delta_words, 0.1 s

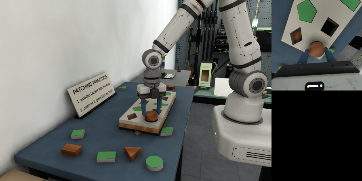R 61 338 724, 0 100 0, 96 0 27, 54. Base. Camera 420, 0 32 95, 100 1 0

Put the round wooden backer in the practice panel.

R down 2 tipaway 0 close 4 B500500500
